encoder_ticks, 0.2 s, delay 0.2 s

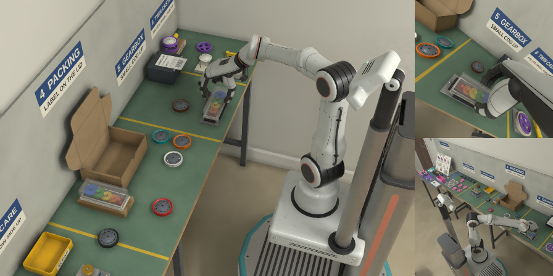R joints 41 -3 117 26 49 -77, 512 -247 48, 4 1 -100, 100 -1 4, 53, tips 21 29 176, 34 103 178, 9 103 178, -14 60 79, -31 60 72. Torso joints 287. Base. Camera 43 1178 1380, 23 -65 -72, -94 -33 -1
2516,2009,3381,2345,2600,1171,53,21,29,176,34,103,178,9,103,178,-14,60,79,-31,60,72,287,0,0,2048

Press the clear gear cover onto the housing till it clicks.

2517,2008,3380,2344,2602,1171,57,21,26,176,34,106,178,9,106,177,-14,59,79,-30,59,73,288,0,0,2048
